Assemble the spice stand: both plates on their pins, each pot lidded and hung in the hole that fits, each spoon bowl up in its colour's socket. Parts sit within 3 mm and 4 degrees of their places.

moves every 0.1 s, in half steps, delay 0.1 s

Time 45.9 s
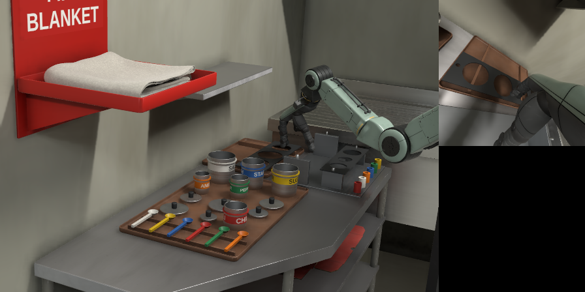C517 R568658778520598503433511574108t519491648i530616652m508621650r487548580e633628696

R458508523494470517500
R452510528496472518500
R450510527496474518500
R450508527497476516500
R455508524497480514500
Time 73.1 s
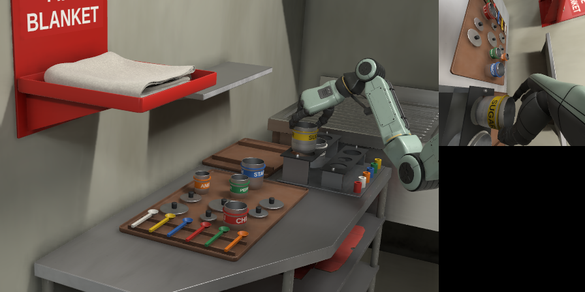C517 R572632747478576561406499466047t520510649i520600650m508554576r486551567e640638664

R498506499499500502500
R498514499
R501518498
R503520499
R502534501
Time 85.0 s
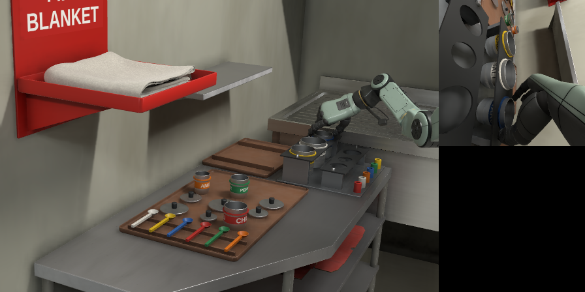C517 R594651792477576561406498467050t519509649i519603650m508554577r486551569e651615687

Rm500500507r501497508
Rm500500507r500499506
Rm500499506r500500504
Rm500499505
R500496500t500501500i500499500r500500502
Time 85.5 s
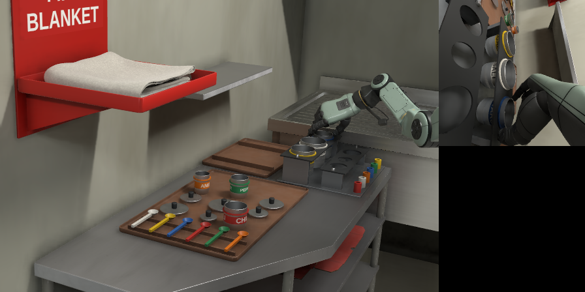C517 R594651792477576561406498466049t519509649i519603650m508553588r487548579e651615687

R499474497
R494454492
R482462466
R469480443
R460492427
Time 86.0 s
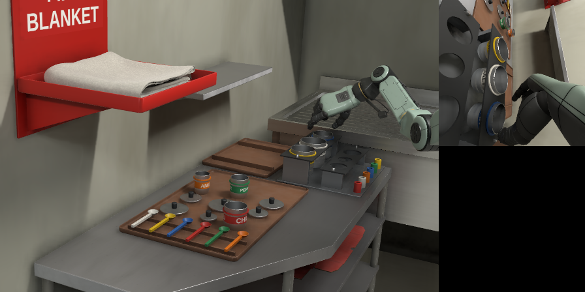C517 R590643785477576561406498467048t519510649i519602650m508553589r486548580e649621683

R453496416498500499500
R452502409
R452502407
R450502406
R450502408
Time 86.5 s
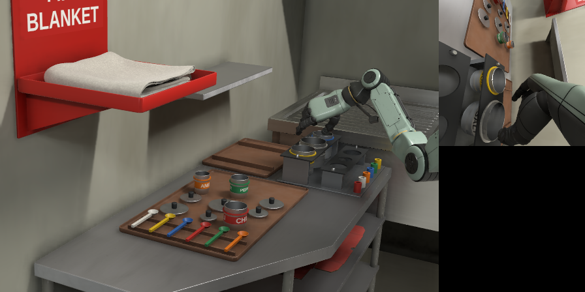C517 R578643760477576561406498467048t519510649i519602650m508553589r486548580e644637668

R450502408
R450502406
R450500406
R452500409
R452500409
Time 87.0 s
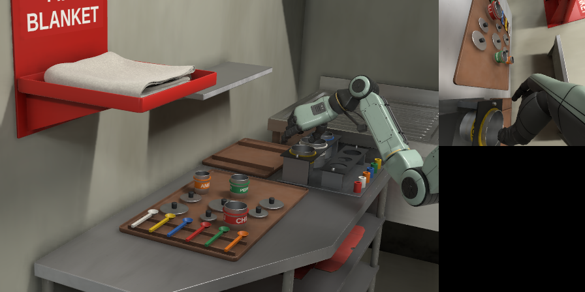C517 R564643734477576561406498467048t519510649i519602650m508553589r486548580e639646652

R452502409
R452502409
R452500409
R454498409
R454500407498498499500
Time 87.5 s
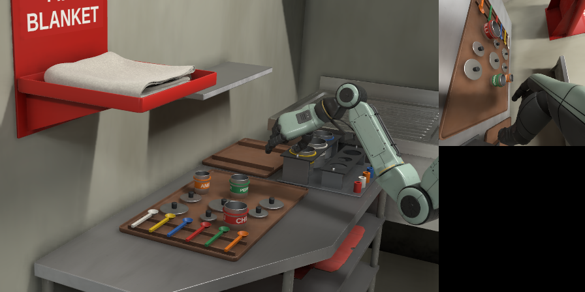C517 R551643708477576561406498467048t519510649i519602650m508553589r486548580e635652638

R452502409
R452502409
R452500409
R452500409
R452498409
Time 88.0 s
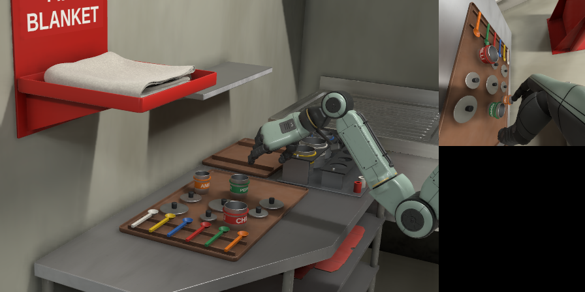C517 R537643682477576560406498466048t519510649i519602650m508553589r486548580e630654627

R452498407
R454502407
R454508409
R454522414
R458540420
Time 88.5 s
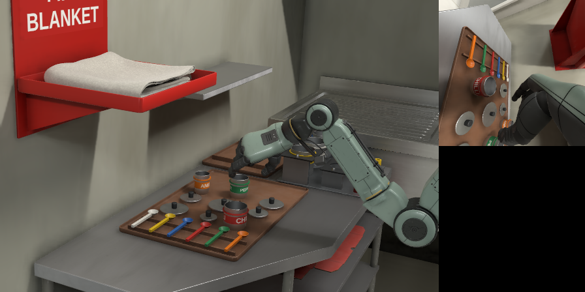C517 R524645657477576560406499466048t519510649i519602650m508553589r486548580e626655615

R468548436
R477544456
R487530476
R497514490
hold
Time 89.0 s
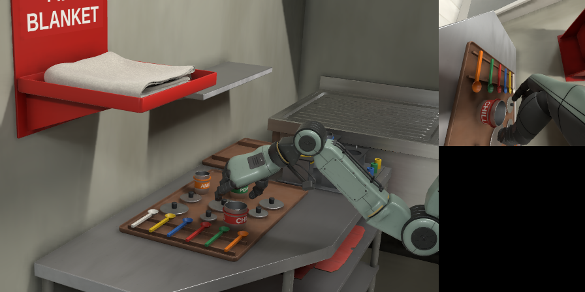C517 R518655646477576560406499466048t519510649i519602650m508553589r486548580e628657610

hold
hold
R499514504
R501528504499500497500
R501528503
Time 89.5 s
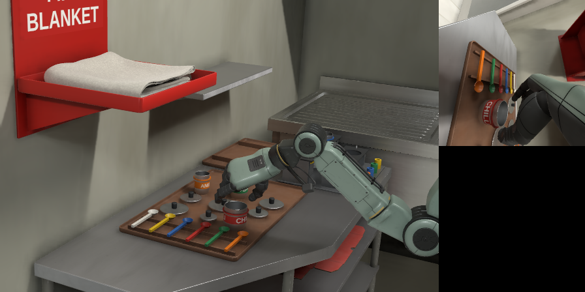C517 R518658647478577560406499466048t519510649i519602650m508553589r486548580e629657610

R499520502
R500512500
hold
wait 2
Rt500503500i500496500
Rt500507500i500492500
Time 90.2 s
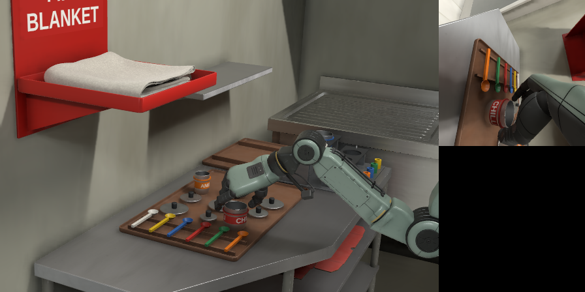C517 R518661647478577560406499466047t519510649i519602650m508553589r486548580e630658610

Rt500510500i500490500
Rt500511500i500489500
Rt500501500i500498500
Rt501503500i501495500m500500498r500500498
Rt501508499i501491499m500500496r500500496
Rt501511499i501489499
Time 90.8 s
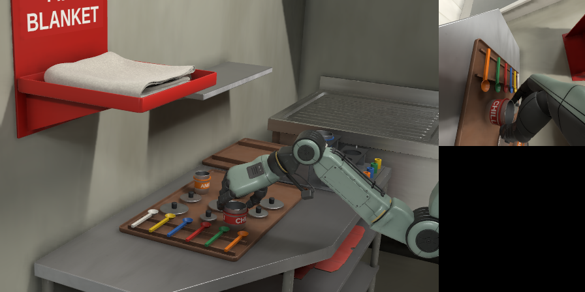C517 R518661647478577560406499466036t519517649i520593650m508553588r486548579e630658610

R500492500t500513498i501488498m500500496r500500496
R500478500i501488498m500500496r500500497
R500466500m500500496r500500497
R500462500m500500496r500501497
R500468500
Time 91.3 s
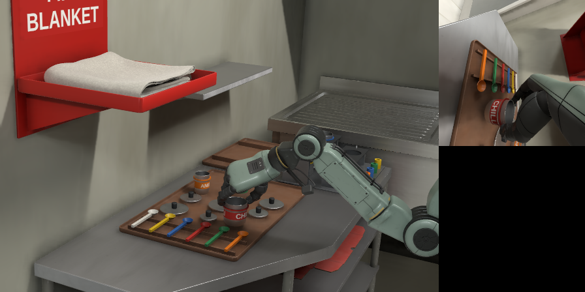C517 R518656647478577560406499466034t519519648i519592650m508553582r486548573e627656611

Rm500500496r500501497
hold
Rm500501497r500501497
hold
R504486506
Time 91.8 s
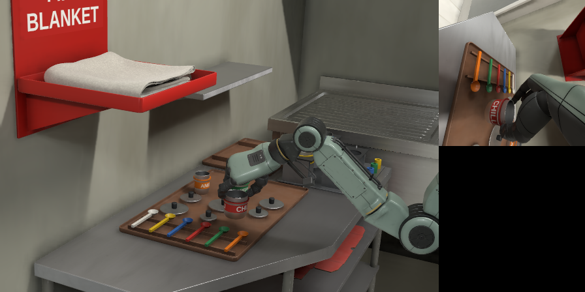C517 R518653647478577560406499466035t519519648i519592650m508553577r486550569e626656611

R512464515i502488499m500500499r500502499
R519438524
R525420532
R533416546
R543424558
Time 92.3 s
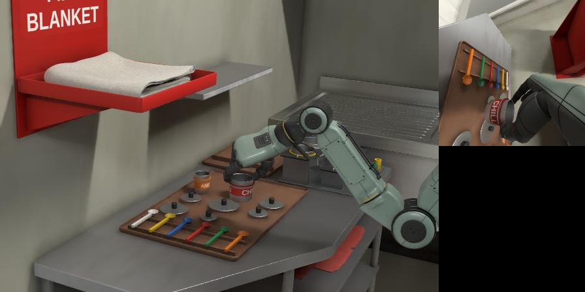C517 R523638653477577560406499466035t519519648i520592650m508554576r486552568e620652617

R554446570
R561472579
R564490584
R565496585
R565500585
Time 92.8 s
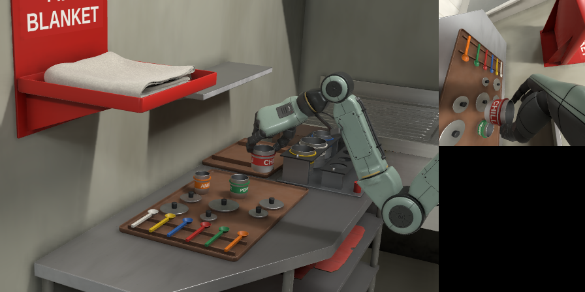C517 R539628674477577560406499466035t519519648i520592650m508554576r486552568e623651629

R565502585
R564502584
R564500584
R565500585
R565502585
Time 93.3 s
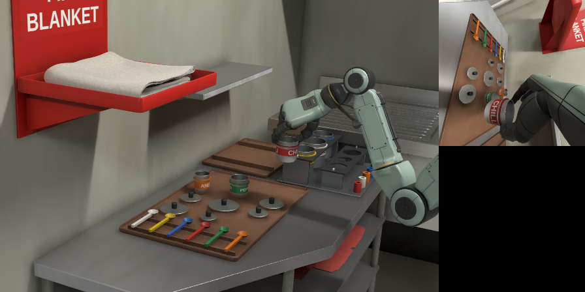C517 R557628697477577560406499466035t519519648i520592650m508554576r486552568e633650641

R565500585
R564500584
R564500584
R565500585
R564500582
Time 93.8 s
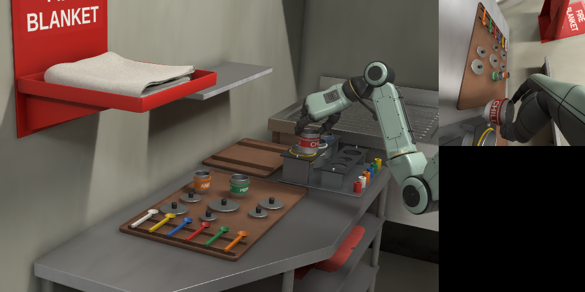C517 R575629721477577559406499466035t519519648i520592650m508554576r486552568e642647654

R564502582501502498500
R565500585
R565500585
R564500584
R564500582
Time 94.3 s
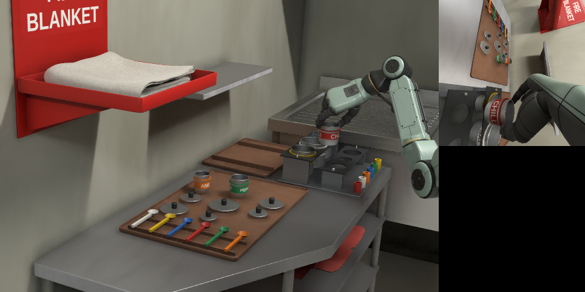C517 R593629745478577560406499466035t519519648i520592650m508554576r486552568e651640666

R564506582
R564514582
R558532576
R553552566
R541558553
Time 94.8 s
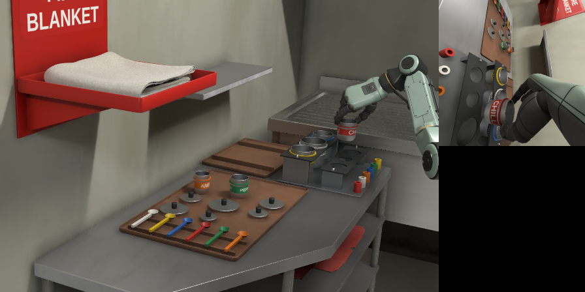C517 R611635768478577559406499466035t519519648i520592650m508554576r486552568e660632676

R528550535
R517534519
R504514506
hold
Rt501511499
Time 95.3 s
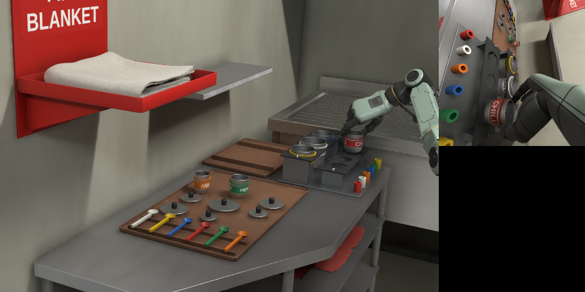C517 R616644775478577560406499466035t519519648i520592650m508554576r486552568e662632676

hold
R500504500499500502500
R500508500
R502512501499500502500
R500514500499500502500
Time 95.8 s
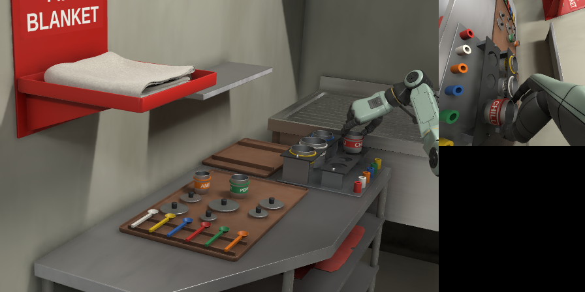C517 R616645775478577560406499466035t520519648i520592650m508554576r486552568e662632676

R500518500
R500524500
R500532500
R500542500
R500538500
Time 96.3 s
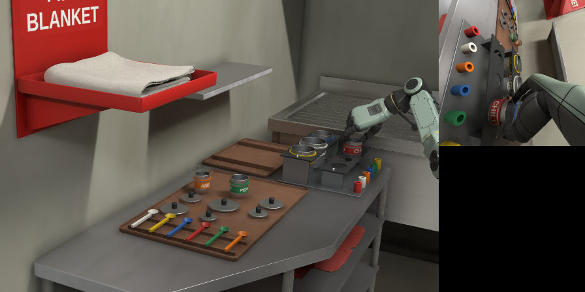C517 R616653775477577559406498466035t520519648i520592650m508554576r486552568e662634674

R501526498
R501514498
hold
hold
R500502500t501506499i500494499
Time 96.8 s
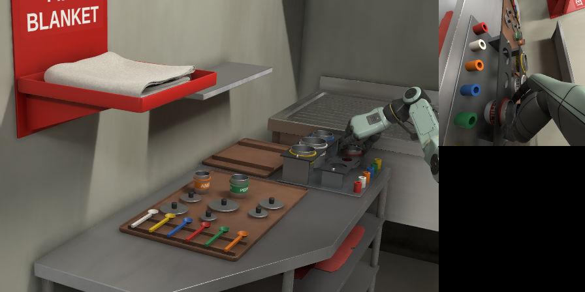C517 R616658775477577559406498466035t519519648i520592650m508554576r486552568e663636673

Rt501500500i500500501
Rt500499500i500501500
hold
Rt500499500i500500499
Rt501498500i501501500
Rt501495500i501505500m500500501r500500501
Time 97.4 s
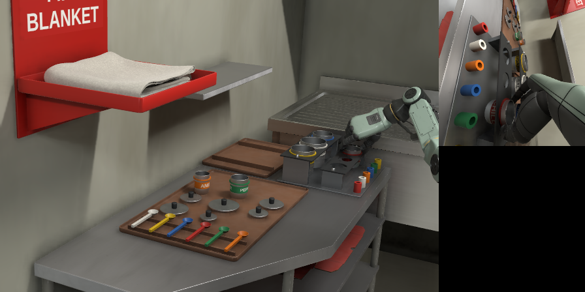C517 R616658775477577559406498467038t518517648i520594650m508554576r486552568e663636673

Rt501494500i500506500m500499506r500498505
Ri500504500m500500507r500497508
Rt502496501i499501500m500500507r500497508
Rm500500507r500499506
Rt503498501m500499506r500499504
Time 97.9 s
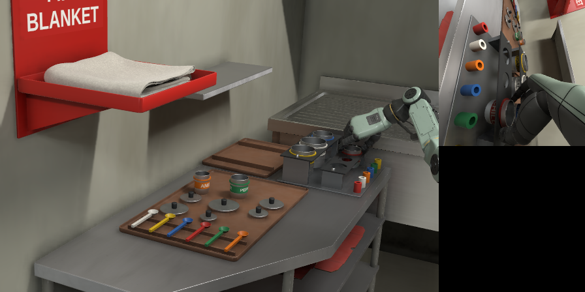C517 R616658775477577559406498466046t518511649i520599650m508553585r486549577e663636673

Rt503499500i500499500m500499505
Rt503500500
Rm500500501r500500501
R500488500t501502500
R499466497i500497500
R487444489t500507500i501493500m500500498r500501498
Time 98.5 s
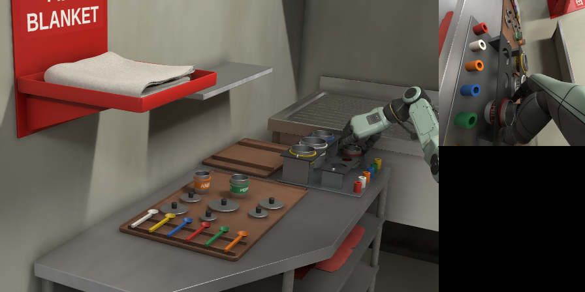C517 R616656775477577559406498467044t520512649i519598650m508552589r486548580e662635673

R466432475t500511499i501489499m500500496r500500496
R446442460t500501500i500503500m500500501r500500501
R432470446i499506500r500500502
R424492439
R421498440
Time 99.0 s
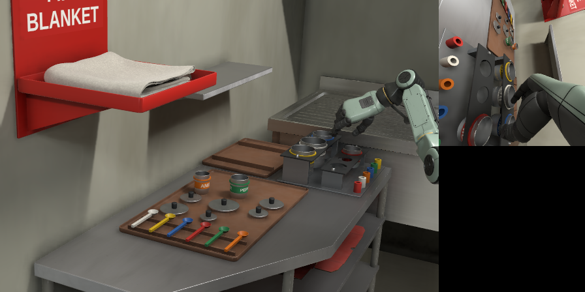C517 R603643764477577559406498467039t520516649i520597650m508552590r486548580e655638669

R420500438
R420502438
R422500438
R422500438
R422500438
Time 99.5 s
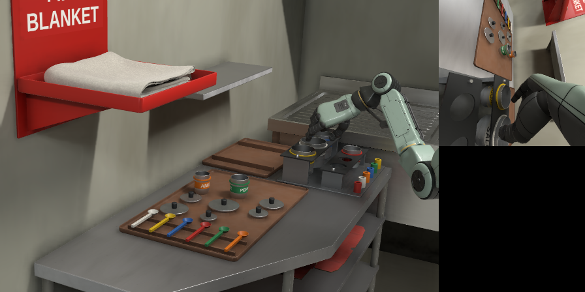C517 R581643747478577560406498467041t520515649i519598650m508552590r486549580e645644659

R423500437
R421500436502498501500
R420500438
R422500438
R422500438
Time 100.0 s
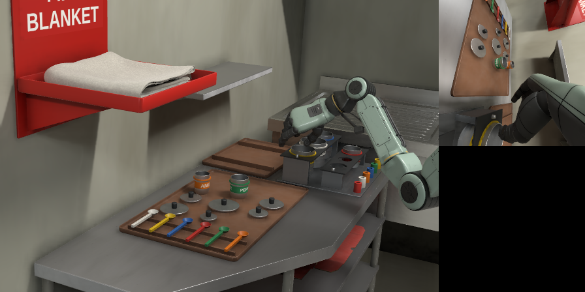C517 R559643729477577560406498466041t520515649i519598650m508552590r486549580e635647650

R422500438
R423500437500500500500
R423504437
R422508438
R427522442
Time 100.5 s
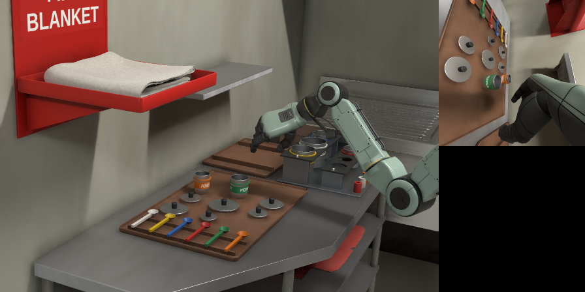C517 R537644712478577560406499467041t520515649i519598650m508552590r486549580e625647641

R434538447
R446546455
R464542470
R481530483
hold
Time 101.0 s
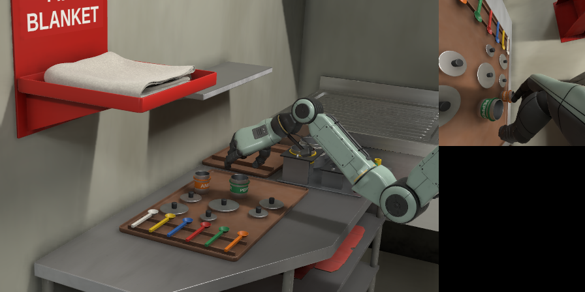C517 R522654700478577560406499467041t520515649i519598650m508552590r486549580e623648634

hold
hold
hold
R501516503
R502532505
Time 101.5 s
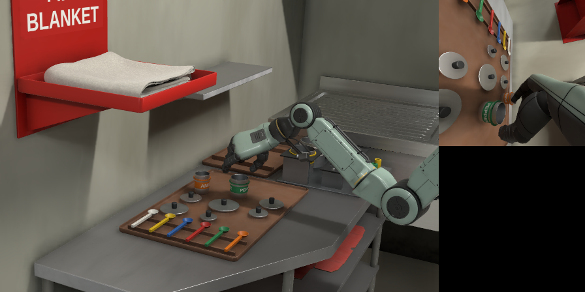C517 R522655700477577560406498466041t520515649i519598650m508552590r486549580e623649634

R503532503
R502522501
R500510500
hold
hold
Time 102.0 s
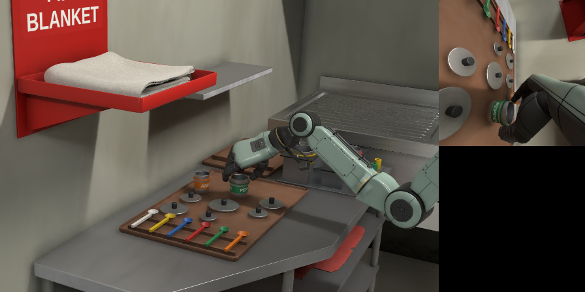C517 R522661700477577560406499466041t520515649i519598650m508552590r486549580e625650633

Rt499503500i500498500
Rt499506500i500495500
Rt500509500i500491500
Rt500511500i500490500
Rt501500500i500499500
Rt501503499i501496499m500500498r500500499
